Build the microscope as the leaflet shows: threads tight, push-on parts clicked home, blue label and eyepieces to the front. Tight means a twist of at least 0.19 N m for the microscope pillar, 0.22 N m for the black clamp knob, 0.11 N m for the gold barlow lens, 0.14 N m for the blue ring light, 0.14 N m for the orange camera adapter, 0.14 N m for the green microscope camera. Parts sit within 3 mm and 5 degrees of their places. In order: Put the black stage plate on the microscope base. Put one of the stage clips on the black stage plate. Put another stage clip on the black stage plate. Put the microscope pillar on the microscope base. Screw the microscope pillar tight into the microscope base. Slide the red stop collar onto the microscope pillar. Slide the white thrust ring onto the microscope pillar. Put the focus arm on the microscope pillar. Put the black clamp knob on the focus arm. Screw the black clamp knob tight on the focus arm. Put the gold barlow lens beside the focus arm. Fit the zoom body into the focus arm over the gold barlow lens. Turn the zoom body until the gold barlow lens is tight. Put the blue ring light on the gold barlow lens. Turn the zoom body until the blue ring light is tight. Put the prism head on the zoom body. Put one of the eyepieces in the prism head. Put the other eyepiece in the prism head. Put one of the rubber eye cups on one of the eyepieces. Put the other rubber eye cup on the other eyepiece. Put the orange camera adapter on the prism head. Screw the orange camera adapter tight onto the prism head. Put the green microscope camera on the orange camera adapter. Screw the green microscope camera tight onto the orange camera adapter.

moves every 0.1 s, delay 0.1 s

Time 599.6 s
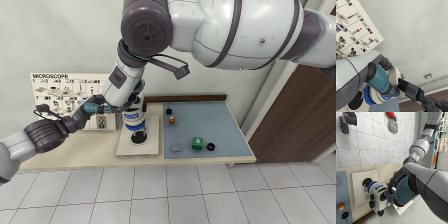C542 R468570340495571570425544450022t521536653i534579654m509578654e599528325 L449591360598500521521486403075t521482656i532391657m509382654e335580232 E497543

R500502503
R500502502
R500502502
R500503503
R500503504
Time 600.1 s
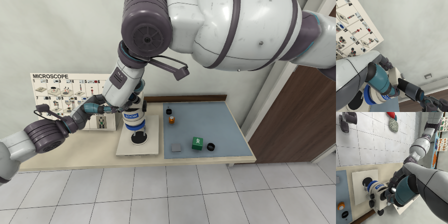C542 R468571341495571571425544451022t521536653i534579654m509578654e599529325 L449591360598500521521486403075t521482656i532390657m509382654e335580232 E497543

R500504505
hold
hold
hold
R500501503
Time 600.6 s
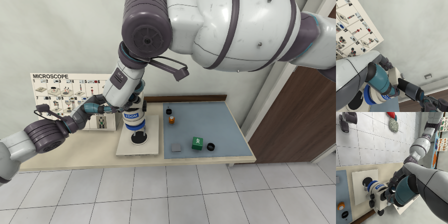C542 R468571342495571571425544451021t521536653i534579654m509577653e598529325 L449591360598500521521486403075t521482656i532390657m509382654e335581232 E497543

R500500501
R500499500
R500499499
hold
hold
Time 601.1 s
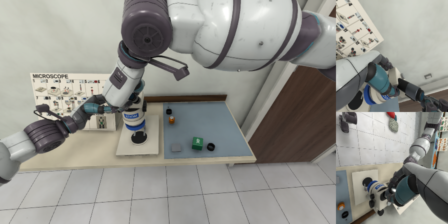C542 R468571341495571571425544451019t521538653i533578654m509577653e599529325 L449591360598500521521486403075t521482656i532390657m509382654e335581232 E497543

hold
R500500500
Rt501516495i499490498
R500499500499500499500
R500500500497501499500
R500500501497501499500
R500501501497501499500
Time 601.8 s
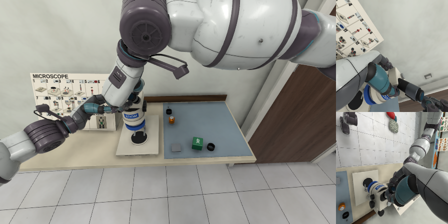C542 R468571341496572569425544450019t520538653i534578655m509577653e598529325 L449591360598500521521486403075t521482656i532390657m509382654e335580232 E497543

hold
R499500501499500500500
R500500501
hold
hold
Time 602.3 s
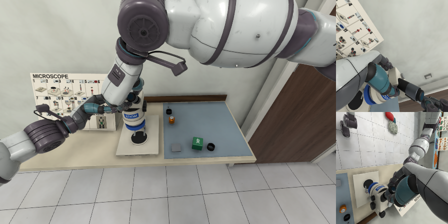C542 R468571341497574567425543449021t520537653i534579655m509578654e597529325 L449591360598500521521486403075t521482656i532390657m509382654e335580232 E497543

Rt503517495i498489496
R500501501
R500502501
R500502502
R500502502
R500502502e502496499
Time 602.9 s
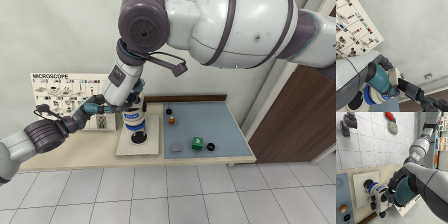C542 R468571341497574567425543449022t520536653i534579655m509578654e597529325 L449591360598500521521486403075t521482656i532390657m509382654e335580232 E497543

R500501502e502496499
R500501503e502501500
R500503503t504518495e500502500
R500503503e501501500
R500503504e501501500
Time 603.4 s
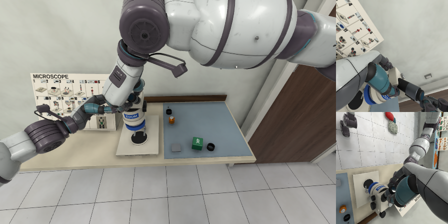C542 R468572342497574567425543449022t520536653i534579654m509578654e597529325 L449592361598500521521486403075t521482656i532390657m509382654e335581233 E497543

hold
R500503504
hold
hold
R500503503
R500502502
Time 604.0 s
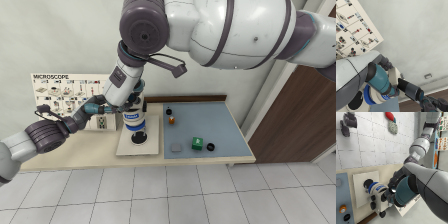C542 R468572342497574567425543449022t520536653i534579654m509578653e597529326 L449592361598500521521486403075t521481656i532390657m509382654e335581233 E497543

R500501501
hold
R500500502
hold
hold
R500501502
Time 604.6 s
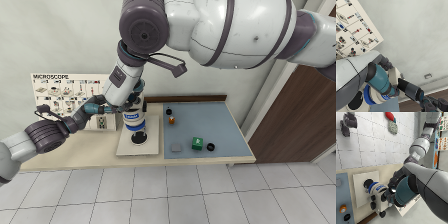C542 R468572342497574567425543449022t521536653i534579654m509578653e597529325 L449592360598500521521486403075t521482656i532390657m509382654e335581232 E497543

hold
R500501503
R500502503
hold
R501503503t505519495m500495498
R501503504
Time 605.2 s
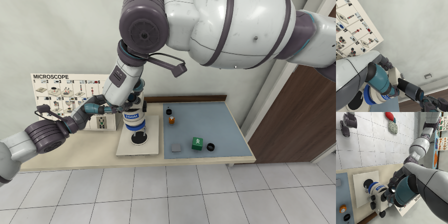C542 R468572342497574567425543449022t521536653i534579654m509578653e597529325 L449592361598500521521486403075t521481656i532390657m509382654e335581233 E497543

hold
hold
R500502502
R500500501
R500499500
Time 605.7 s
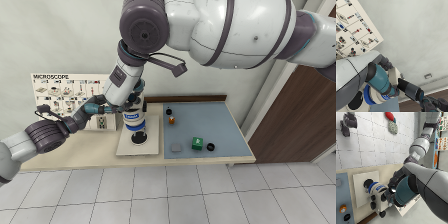C542 R468572342497574567425543449022t521536653i534579654m509578653e597529325 L449592361598500521521486403075t521482656i532390657m509382654e335581233 E497543

R500499499
hold
hold
R500500501
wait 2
R500499502
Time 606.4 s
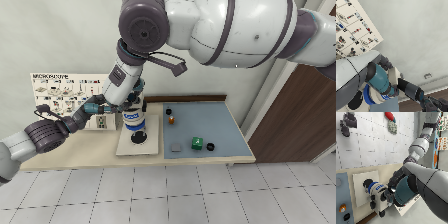C542 R468571341497574567425543449022t522536653i534579655m509578653e597529325 L449592360598500521521487403075t521482656i532390657m509382654e335581232 E497543

R499499502
Rt502518495
hold
hold
R500500501
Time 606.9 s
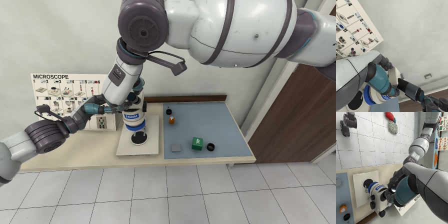C542 R468571342497574567425543449022t521536653i534579655m509578653e597528325 L449592360598500521521487403075t521482656i532390657m509382654e335581232 E497543

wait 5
R500501500
hold
hold
hold
R500501501
R500502502
hold
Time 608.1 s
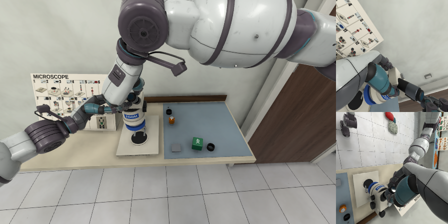C542 R468571341497574567425543449022t521536653i534579655m509578653e597528325 L449592360598500521521487403075t521482656i532390657m509382654e335581232 E497543

R500502502
R500502502
R500502503
hold
R500502502
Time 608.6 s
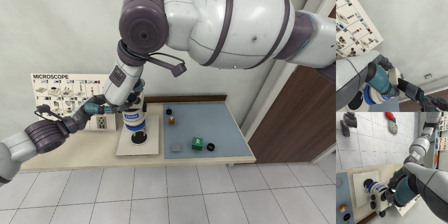C542 R468572342497574567425543449022t521536653i534579655m509578653e597529325 L449592360598500521521487403075t521482656i532390657m509382654e335581232 E497543

hold
hold
hold
R500502503
R500504505
R500505506
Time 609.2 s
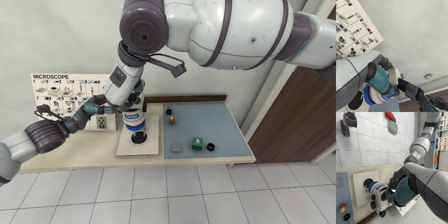C542 R468573343497574567425543449022t521536653i534579655m509578653e597530325 L449592360598500521521487403075t521482656i532390657m509382654e335581232 E497543

R500505505
R500505505
R500504504
R500504504
R500504504
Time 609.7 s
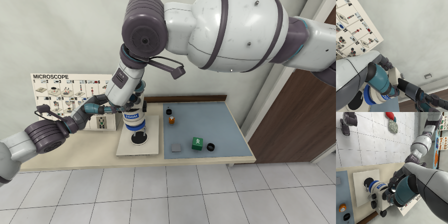C542 R468575345497574567425543449022t521536653i534579655m509578653e597531326 L449592360598500521521487403075t521482656i532390657m509382654e335581232 E497543

hold
Rm500496499
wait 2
Rt501509498i499494499m500498500
Rt500499500i500499500m500499500
Ri500501500m500501500
hold
Rt500499500i500501500m500501500
Ri500501500m500501500
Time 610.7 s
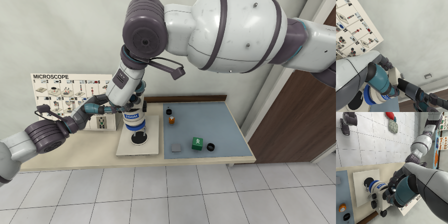C542 R468576346497574567425543449025t521534653i534581655m509579654e597532326 L449592360598500521521487403075t521482656i532390657m509382654e335581232 E497543

Rt500495500i500505500m500505500
Rt500492500i499509499m500511500
Rm500513500
Ri499504500m500511500
hold
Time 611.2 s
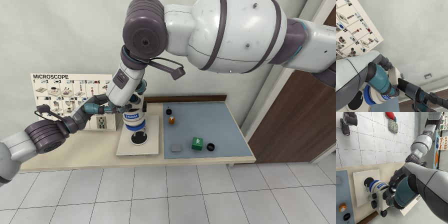C542 R468576346497574567425543449042t521527653i534589654m509589654e597532326 L449592360598500521521487403075t521482656i532390657m509382654e335581232 E497543

Rm500503501
R500500500
R500498499m500500501
R500496497m500498500
R500494495m500496500
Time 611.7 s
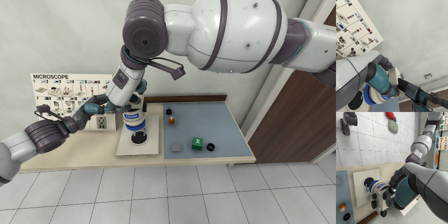C542 R468575346497574567425543449047t521526653i533590655m509596655e597532326 L449592360598500521521487403075t521482656i532390657m509382654e335581232 E497543

R500492492m500496500
R500489489m500497500
R500487488e501489499
R500487488e501489499
R501490491e500492499
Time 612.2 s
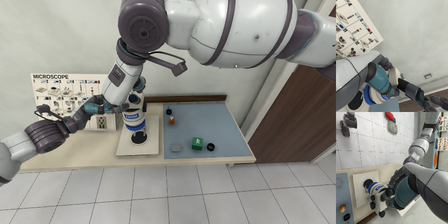C542 R468570340497574567425543449045t521525653i533590655m509591655e597528325 L449591360598500521521487403075t521482656i532390657m509382654e335581232 E497543

R500495495e500496500
Re499498500
hold
hold
hold
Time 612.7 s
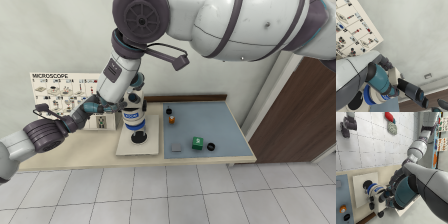C543 R468566337497574567425543450044t521525653i533590655m509591655e597525325 L449590360598500521521487403075t520482656i532390657m509382654e335580232 E497543

hold
R507490492499501501500t500496500i500504500m500504500
R517482484497502501500t500495500i500505500m500505500
R534487490494505502500
R547499503492508502500e546508478
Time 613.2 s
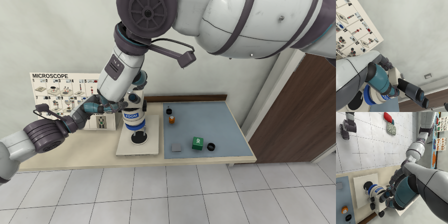C543 R472562334498575566424542450050t521523653i533594655m509594655e600523323 L450591360598500521521487403075t520482656i532391657m509382654e335580232 E497543

R553506512490509503500e550513473
R552510516489509503500e549516471
R544518524489510503500
R534524533489511503500
R521531540489510503500
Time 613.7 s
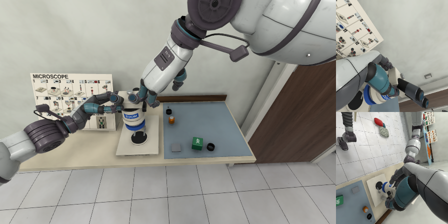C542 R497567339502585552415529457054t521521653i533595655m509596655e624531310 L449591360598500521521487403075t520481656i532390657m509382654e335580233 E497543

R510532544490509503500e500520501
R502534545491508502500e492517507
R498535544492508502500e487517510
R497534545493508503500e485518511
R497535544493507503500e484519511
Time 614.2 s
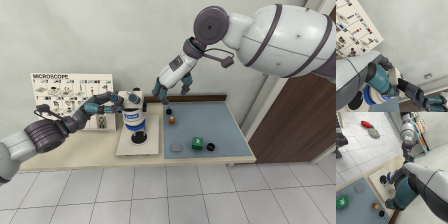C542 R503584361505594534407517467054t521521653i533595655m509596655e624543311 L449591360598500521521487403075t520482656i532390657m509382654e335580232 E497543

R497535544493507502500e481518512
R496534545494508502500e478518513
R496535545494507502500e475519514
R496535544493507503500e475517513
R496535544493508503500
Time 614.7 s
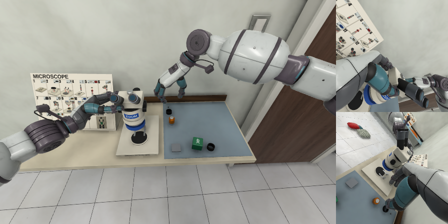C542 R501603384505598519403509479054t521521653i533595655m509596655e613553318 L449591360598500521521487403075t520481656i532390657m509382654e335580232 E497543

R497535544493508502500
R496535544494507502500
R496535543494507502500
R496536536495506502500e464515511
R497536526497504501500e471513507
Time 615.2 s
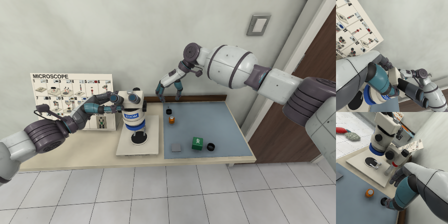C542 R499622406501600503400501492054t521521653i533595655m509596655e594563325 L449591360598500521521487403075t520482656i532390657m509382654e335580232 E497543

R498534515499502500500e480513503
R499531506500501500500
R499519502
R499508500
hold
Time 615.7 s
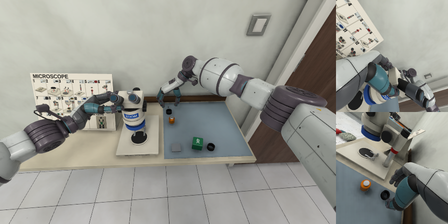C543 R499638413500600499400500496054t521521653i533595655m509596655e584570327 L449591360598500521521487403075t520482656i532390657m509382654e335580232 E497543

hold
hold
R499511500
R499521499
R499526499
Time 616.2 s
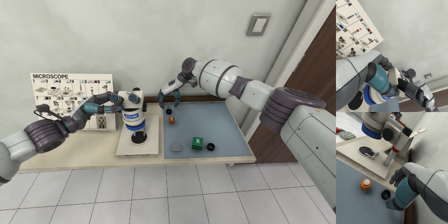C542 R498642413500600499400500496054t521521653i533595655m509596655e584571327 L449591360598500521521487403075t520481656i532390657m509382654e335580232 E497543

R500522501501500500500
R500516500
R500508501
R500504501
R500503500
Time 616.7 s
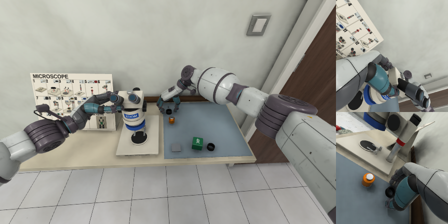C542 R498650413500600500400500496054t521521653i533595655m509596655e582576325 L449591360598500521521487403075t520481656i532390657m509382654e335580232 E497543

R500502500
hold
R500501501
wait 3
Rt500505500i500497500m500496500
Rt500506500i500495500m500495500
Rt500506500i500495500m500495500
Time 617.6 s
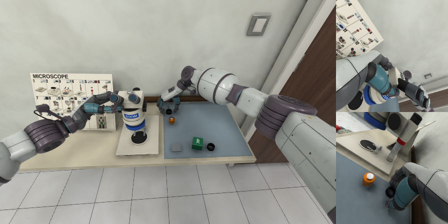C542 R498650413500600500400500496050t521523653i533594655m509593655e582577325 L449591360598500521521487403075t520481656i532390657m509382654e335580232 E497543

Rt500504500i500495500m500495500
Rt500504500i500495500m500495500
Ri500495500m500495500
Rt500504500i500495500m500495500
Rt500504500i500495500m500495500
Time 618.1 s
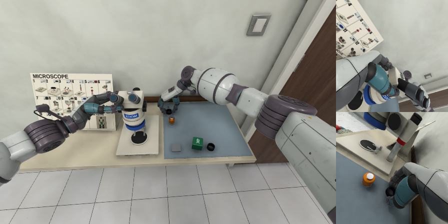C542 R498650413500600500400500496035t521530653i533585655m509585655e582577325 L449591360598500521521487403075t520481656i532390657m509382654e335580232 E497543

Rt500504500i500495500m500495500
Rt500499500i500499500m500495500
Rt500503499i500498499m500498499
R500500501t501510498i500496499m500497498
R500498501t501514497i500495499m500496498
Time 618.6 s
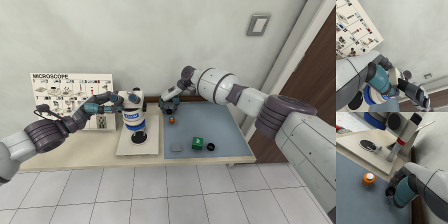C542 R498650413500600500400500496029t521531653i533582654m509581655e582577325 L449591360598500521521487403075t520481656i532390657m509382654e335580232 E497543

R500494500e502493502
R500489500i499493498m499495498
R500484501m499494498
R500482500
R500480501t502512497
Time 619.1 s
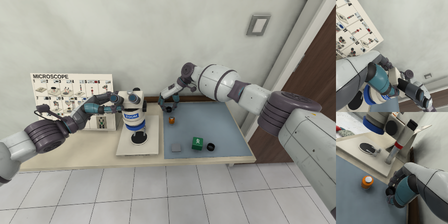C542 R498645413500600501400500496027t521533653i534581654m509580654e583574326 L449591360598500521521487403075t520481656i532390657m509382654e335580232 E497543

R501485501t502513497
R500493500499500500500
R500499500i499493498m500494498
hold
Rt502514497
Ri498492498
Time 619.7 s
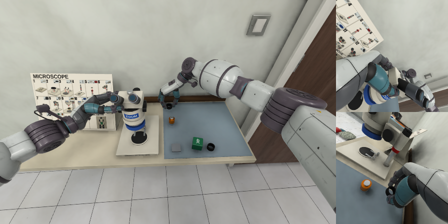C542 R499640413500600500400500496027t521533653i534581654m509580654e585571326 L449591360598500521521487403075t520481656i532390657m509382654e335580232 E497543

hold
R500490500t502515496
R500472499m500493498e508484502
R501459492502498499500t502516496i499491498e518477500
R502458479505495498500e529479495
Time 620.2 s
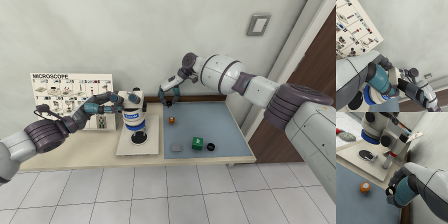C543 R498631412500600500400500495026t521534653i533581654m509580654e586568326 L449591360598500521521487403075t520482656i532390657m509382654e335580232 E497543

R504461468506493498500e536481490
R505463462507492498500e538481487
R504465458508492497500e537481486
R504466457508491497500e532482487
R505466457507491497500e530482486
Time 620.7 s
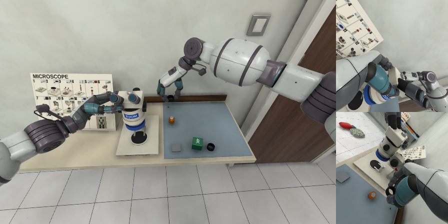C542 R500610394504599516402507483026t521534653i534581655m509580654e605557321 L449591360598500521521487403075t520481656i532390657m509382654e335580232 E497543

R505465458507491497500e526481487
R505466457507491497500e524481487
R504466457508491497500e522481487
R504466457508491497500e520481487
R504465457507491497500e517481488
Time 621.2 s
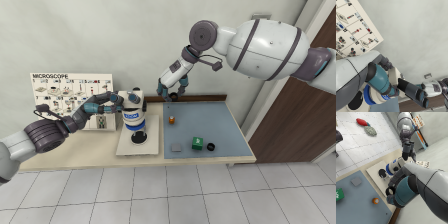C542 R503591371506594533407516469026t521534653i534581655m509580654e620546313 L449591360598500521521487403075t520481656i532390657m509382654e335580232 E497543

R502465458507491497500e513480490
R498467458508490496500
R489469459509490496500
R480472463509490496500
R469477468508491496500e478479515
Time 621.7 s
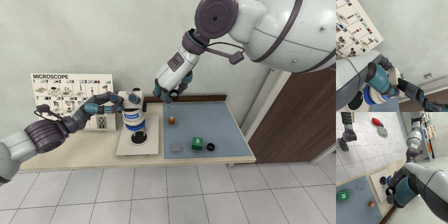C542 R501573349504587550415529457026t521534653i534581655m509580654e626537309 L449591360598500521521487403075t520481656i532390657m509382654e335580232 E497543

R461483474507491497500e469480520
R456488480507492497500e463483523
R454491485507493497500e458484524
R452494487506493498500e454486523
R452494487506493498500e453486521
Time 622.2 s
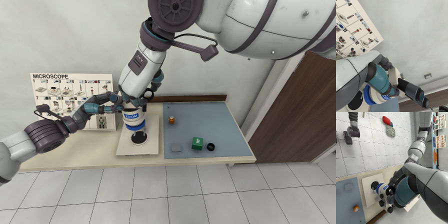C542 R479564337501579562424540449026t521534653i534581655m509580654e609526319 L449591360598500521521487403075t520481656i533390657m509382654e335580232 E497543

R453495488506493498500e453486518
R454498491506494498500e453489516
R461503498505495499500e461495512
R474512509e476504508
R487516514e490508505
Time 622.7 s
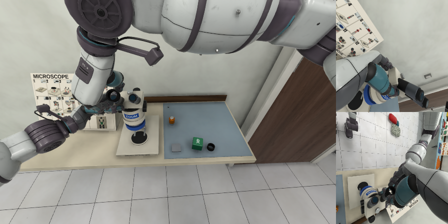C542 R456564333497572569431548446026t521534653i534581655m509580654e584520329 L450591360598500521521487403075t520481656i533390657m509382654e335580233 E497543

R496514515e498510502
R500509510
R500504505t503515496
R500502502
hold
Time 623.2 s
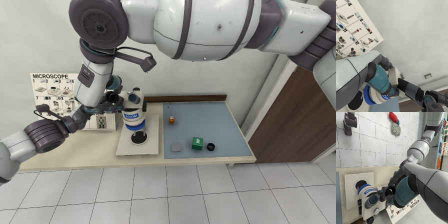C542 R453569338496572569431548446026t521534653i534581655m509580654e581523330 L449591360598500521521487403075t520481656i532390657m509382654e335580232 E497543

R500501501501500500500
hold
hold
R500501502500499500500
R500502503500499501500
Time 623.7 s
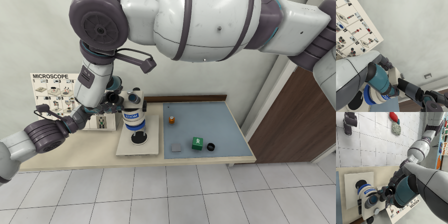C542 R453569338496571570431548446026t522534653i534581655m509580654e581523330 L449591360598500521521487403075t520481656i532390657m509382654e335580232 E497543

R500503503500499501500
R500503503501499501500
hold
hold
hold
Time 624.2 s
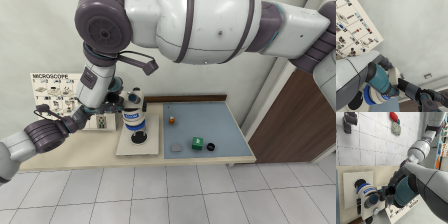C542 R453570339494571570431548446026t522534653i534581655m509580654e582525330 L449591360598500521521487403075t520481656i532390657m509382654e335580232 E497543

R499500500
R498500500
hold
hold
R500500501
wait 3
R501501501
hold
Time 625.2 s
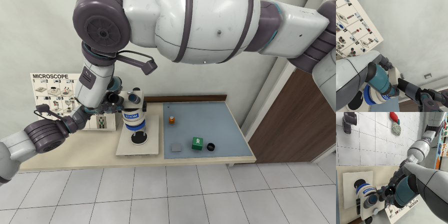C542 R453569339494571570431548446026t522534653i534581655m509580654e582525330 L449591360598500521521487403075t520481656i532390657m509382654e335580232 E497543

R501502502
R500502502
R500502502
R500501502
R500501502
